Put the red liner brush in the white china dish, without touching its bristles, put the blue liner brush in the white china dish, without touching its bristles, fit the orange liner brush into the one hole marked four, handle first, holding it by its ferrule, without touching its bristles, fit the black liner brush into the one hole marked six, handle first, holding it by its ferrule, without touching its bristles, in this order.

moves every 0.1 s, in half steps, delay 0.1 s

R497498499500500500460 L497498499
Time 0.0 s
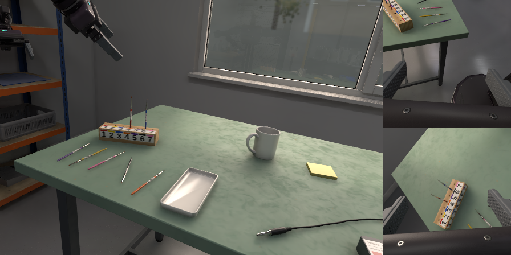C519 R452512430550566557541540418110e403475318 L343534493559556442430499428110e232493503

R496514508499496496460 L513492496498500494500
R492536521497488490460 L537484492497498484500
R488556535493480485500 L557476488494498475500
R484568543492476482460 L567472485493498471500
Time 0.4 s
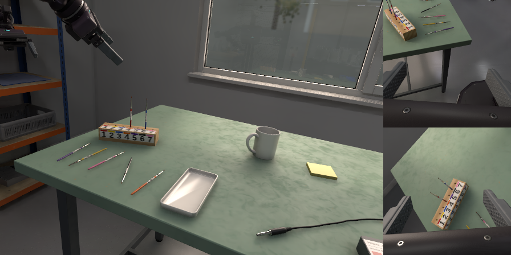C519 R451519434549564559551534421084e405474319 L350531491565548441431504428110e235496503

R483572545491474480460 L563472486493498473500
R481572546491474480460e542498533 L553474489495496477500
R484572547493474479461e550502538 L535482491496496482500
R486570547493474479500e558500549
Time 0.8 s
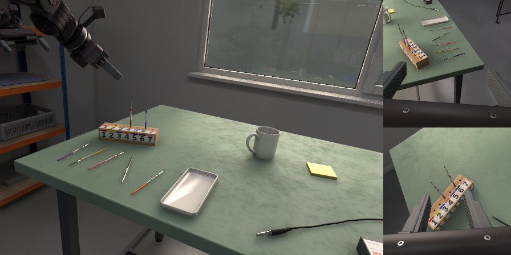C519 R448536445546561564569520431031e414472326 L362526489573534441434513426110e239501503

R491572549491474480500
R494570552492474482500
R499560551493476483500 L498498501
R505550542493480485500
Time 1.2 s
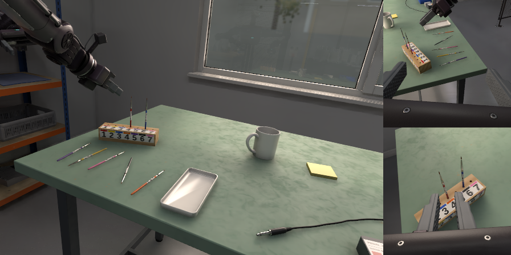C519 R448551456542560568583505444020e427474339 L362526489573533441434513426110e239502503

R505532528496486489500
R499512511
hold
hold
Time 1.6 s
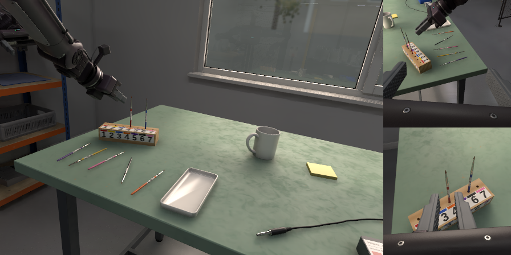C519 R448556460541559570586500450020e430475345 L362526489573533441434513426110e239502503

hold
hold
hold
hold
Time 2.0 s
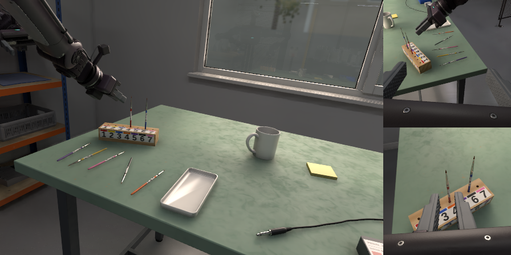C519 R448556460541559570586500449020e431475345 L362526489573533441434513426110e239502503

R497496499
hold
hold
R499500503
R508514518
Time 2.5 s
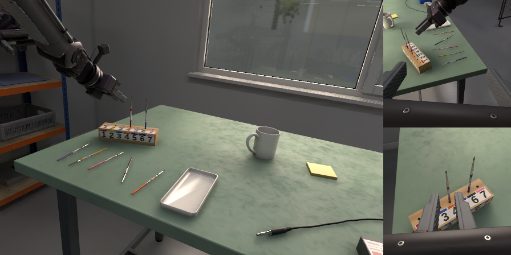C519 R448555460541559570586500449020e431476345 L362526489573533441434513426110e239502503

R519528534498500501500e530508553
R520530536e527506557
R516524531498500501500
R509518520
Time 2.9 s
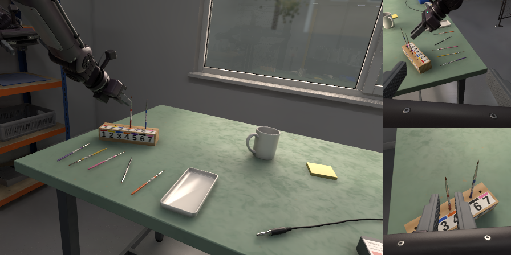C519 R453562468540560569586500449020e436477355 L363526489573533441434513426110e239502503

R505510515
R502506508
hold
R497498499
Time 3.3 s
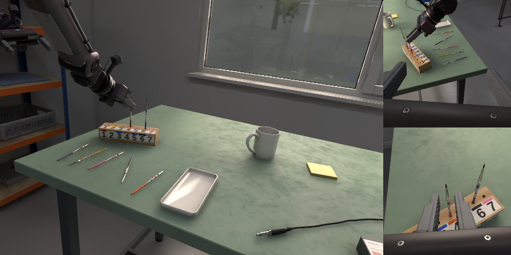C519 R454564470541560569586500449020e437478358 L362526489573533441434513426110e239502503

R497498499500500500480
hold
hold
hold
hold
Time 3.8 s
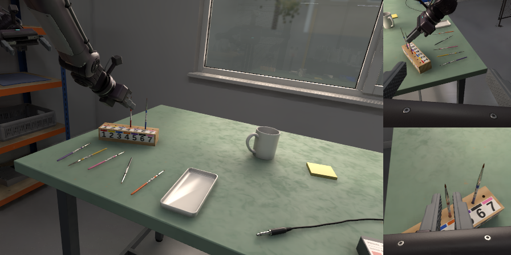C519 R454564470540560569586500449004e437478358 L362526489573533441434513426110e239502503

hold
R497494499
R497476499
R497454499
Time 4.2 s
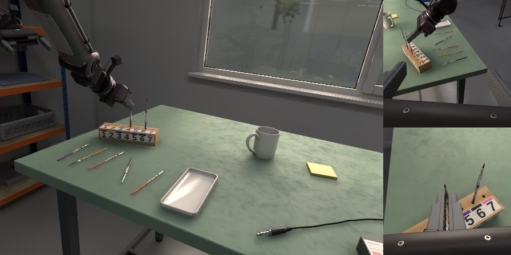C519 R454563470540560569586500449004e436477357 L362526489573533441434513426110e239502503

R499442498
R497444499
R498464501
hold
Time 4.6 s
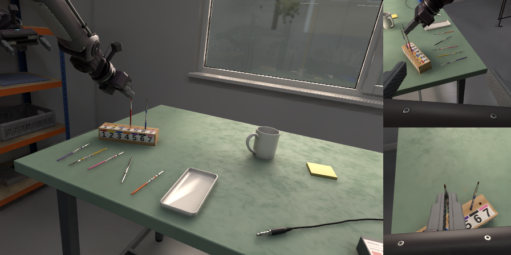C519 R454552470540560569586500449004e434475352 L362526489573533441434513426110e239502503

hold
hold
hold
hold
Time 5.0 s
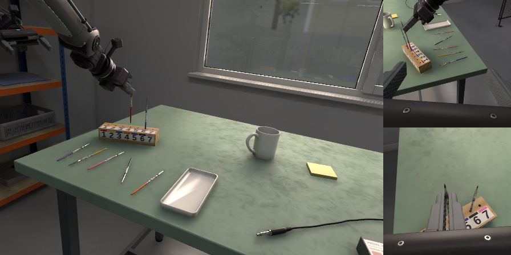C519 R454551470540560569586500449004e434475352 L362526489573533441434513426110e239502503

R497498497
R495498497
hold
hold
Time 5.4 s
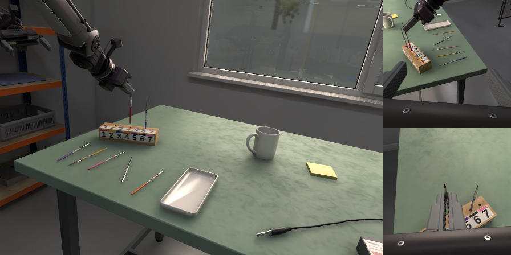C519 R454551470540560569586500449004e434475352 L362526489573533441434513426110e239502503

hold
R515492481487500500500
R533486460475498502500
R545492444469498502500
R549500436465498503500
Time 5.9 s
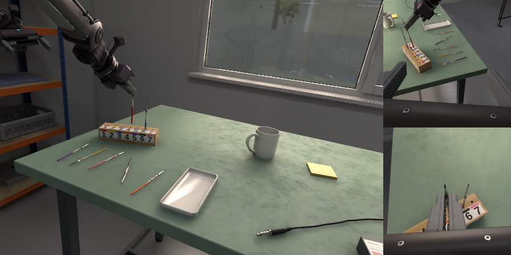C519 R459550464539568562587495451004e433474349 L362526489573533441434513426110e239502503

R553506435463498503500
R551512435461498502500
R549516436461496502500
R549518438463496502500
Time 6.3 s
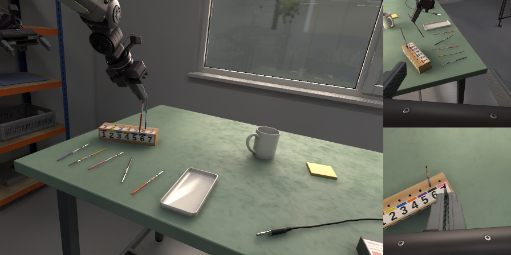C519 R470552450537583541588483455004e433474350 L362526489573533441434513426110e239502503

R549520438463498502500
R547522439463498502500
R547524437463498502500
R547524437463498502500e518494549 Le503500501
